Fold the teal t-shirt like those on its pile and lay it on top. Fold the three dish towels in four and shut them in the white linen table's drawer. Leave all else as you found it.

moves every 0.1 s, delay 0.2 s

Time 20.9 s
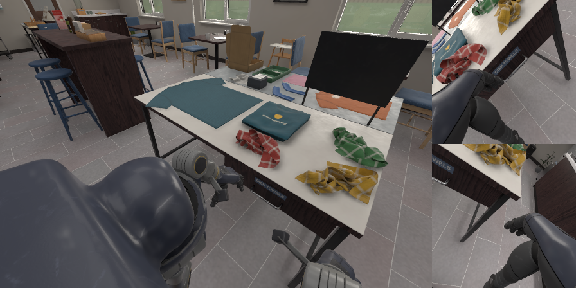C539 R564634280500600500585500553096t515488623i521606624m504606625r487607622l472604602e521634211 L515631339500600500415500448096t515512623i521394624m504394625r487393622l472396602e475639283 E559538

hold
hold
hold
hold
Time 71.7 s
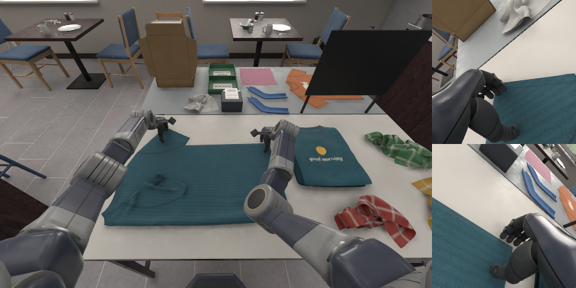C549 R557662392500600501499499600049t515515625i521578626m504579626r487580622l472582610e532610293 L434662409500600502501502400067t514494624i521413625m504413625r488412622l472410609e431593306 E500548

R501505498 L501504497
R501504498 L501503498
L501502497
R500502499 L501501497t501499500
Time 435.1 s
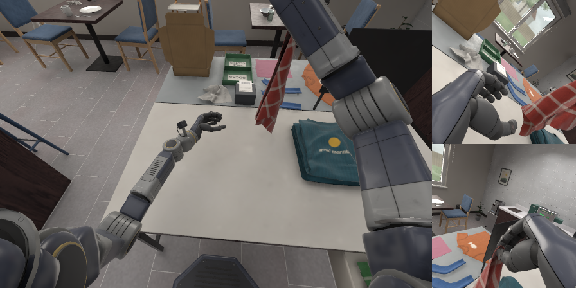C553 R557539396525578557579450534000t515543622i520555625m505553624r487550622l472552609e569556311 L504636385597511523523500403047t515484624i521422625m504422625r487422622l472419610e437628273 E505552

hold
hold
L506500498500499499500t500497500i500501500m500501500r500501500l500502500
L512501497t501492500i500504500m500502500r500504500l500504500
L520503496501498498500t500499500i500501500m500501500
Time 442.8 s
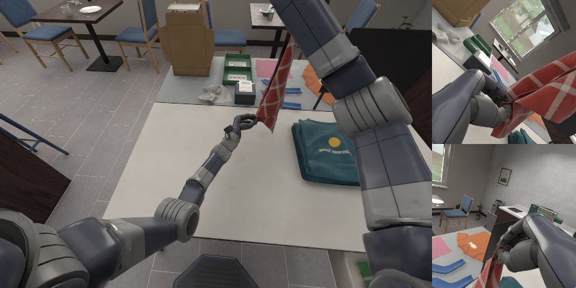C553 R557539396525578557579450534000t515543622i520555625m505553624r487550622l472552609e569555311 L543639391594500533533500406000t515457623i522445625m504446624r487450622l472448609e475620281 E505552

R499508496499495498500 L468494499499509502500
R499509495498494498500 L466493498499509502500
R499509494498494498500 L466492497499509502500
R499509494498492498500 L467491497499509504500
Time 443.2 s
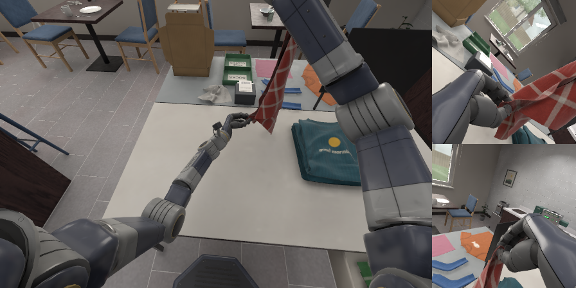C553 R557542395522579557576449540000t515543622i520555625m505553624r487550622l472552609e572559310 L533638391597503524524500403000t515457623i522445625m504447624r487450622l472448609e463623281 E505552

R500509493498491498500 L468490498500508506500
R500510492498491498500 L468488497500507508500
R500511492497490498500 L468485497499506509500
R499511492497489497500 L468484497499505510500
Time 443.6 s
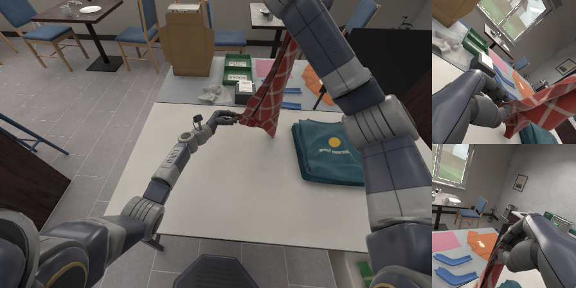C553 R556546393518580557569449550000t515543622i520555625m505553624r487550622l472552609e578564308 L519635389599510512512501401000t515457623i522445625m504447624r487450622l472448609e450624283 E505552

R499511492497489497500 L469483497500505510500
R499512492497489498500 L470482497500506510500
R499512492497489498500e514511491 L472482497500506511500
R499511492497490497500e514508491 L474482496501505511500
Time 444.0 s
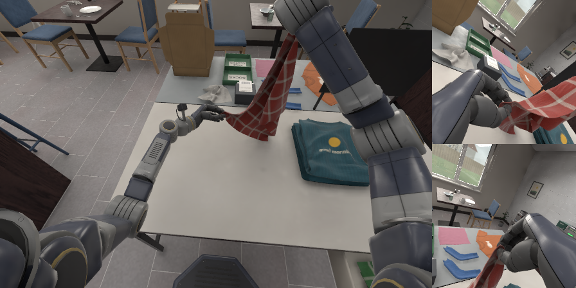C553 R556551390513582556558448563000t515543622i520555625m505553624r487550622l472552609e584570305 L505629388597524504504501400000t515457622i522445625m504447624r487450622l472448609e439623283 E505552

R499511493497490497500 L476482495502504511500
R499511493497490498500 L477481494505503512500
R499512493497491498500 L478480494507502513500
R500511493498491498500 L480479494508501514500
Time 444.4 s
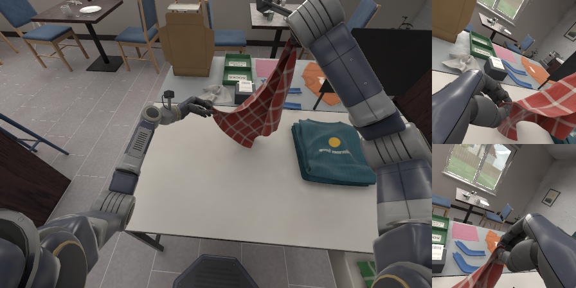C553 R555557387507584554545449574000t515544622i520555625m505553624r487550622l472552609e590574301 L493623386592540497496502400000t515457622i522445625m504447624r487450622l472448609e432620286 E505552

R500512494498491498500 L481479494508501514500
R500511494498491498500 L481479493508502513500
R499511494497491498500 L482479492508502513500
R499511494497491497500 L483479492508501513500
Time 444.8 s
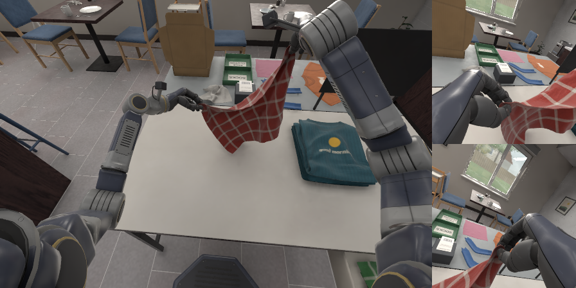C553 R555563385503586551533451581000t515544622i520555625m505553624r487550622l472552609e594579297 L483615384581559501493512401000t515457622i522445625m504447624r487450622l472448609e426618286 E505552

R500511494498491497500 L484479492508501513500
R500511495498491498500 L485479492508501513500
R500510495498492498500e507504492 L487479493507501513500
R500509495498492498500 L488481493506499513500
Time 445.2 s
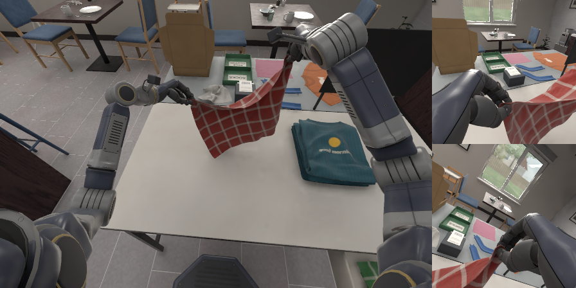C553 R554568383499588548519453586000t515544622i520555625m505553624r487550622l472552609e597583293 L475606382568573508488522403000t515457622i522445625m504446624r487450622l472448609e421615287 E505552

R500509495498492498500 L488481492506496513500
R500509495498493499500 L488482491505494513500
R500508496498493499500 L489481492504493513500
R500508496498493498500 L490482492504492513500
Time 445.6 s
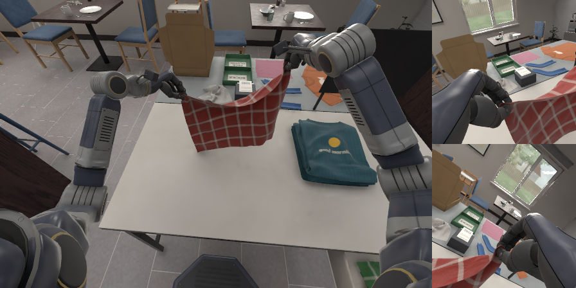C553 R554573381496589545506456589000t515544622i520555625m505553625r487550622l472552609e600585290 L468599379551584517485528405000t515456622i522445625m504446624r487450622l472448609e417612288 E505552

R500508496498493498500 L491482492504492513500
R500508496498493498500 L492483492504492513500
R500508496498493498500 L492483492504493513500
R500507496498493498500 L493483492504493512500
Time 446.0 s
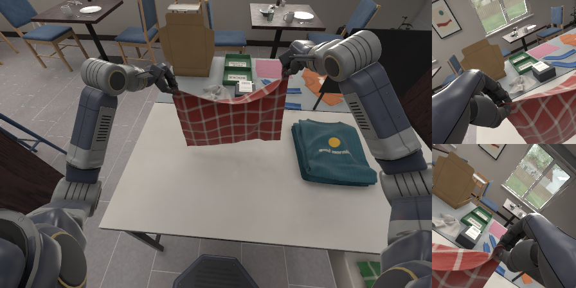C553 R554577380494591541496458591000t514544622i520555625m505553625r487550622l472552609e602587287 L463591376531591527490532406000t515456622i522445625m504446624r487450622l472448609e414608291 E505552

R500506497498494499500 L494484492504492512500
R500505497499495499500 L496487493503494510500
R500504498499496499500 L497491495502496507500
L498495497501498504500
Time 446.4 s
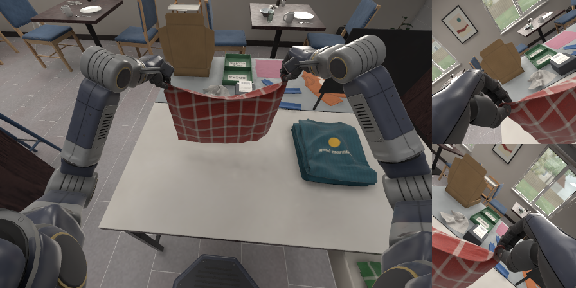C553 R554580379492592538485461591000t514544622i520555625m505553625r487550622l472552609e603589286 L459584374509593536495536407000t515456622i522445625m504446624r487450622l472448609e412603295 E505552

hold
hold
hold
R500499498
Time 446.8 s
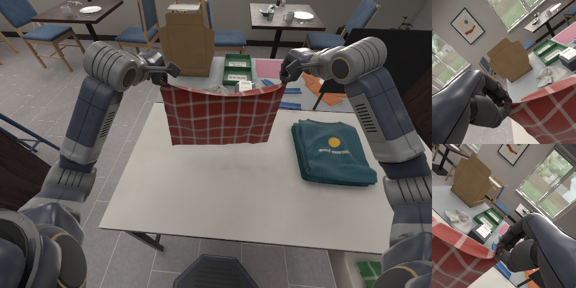C553 R554582378492593537482462591000t514544622i520555625m505553625r487550622l472552609e603589285 L458581373502593537496537407000t515456622i522445625m504446624r487450622l472448609e412600296 E505552

hold
L501501499
hold
hold
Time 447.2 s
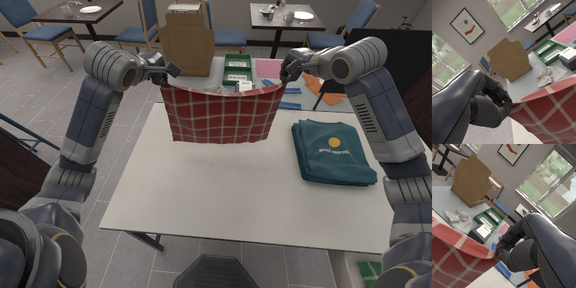C553 R554582378492593537482462591000t514544622i520555625m505553625r487550622l472552609e603589285 L458582373502593537496537407000t515456622i522445625m504446624r487450622l472448609e412600296 E505552

hold
hold
hold
hold
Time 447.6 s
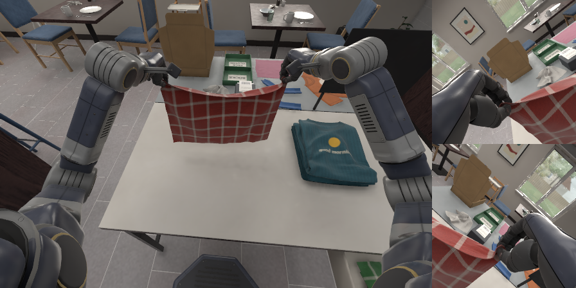C553 R554582378492593537482462591000t514544622i520555625m505553625r487550622l472552609e603589285 L458582373502593537496537407000t515456622i522445625m504446624r487450622l472448609e412600296 E505552

hold
hold
hold
hold
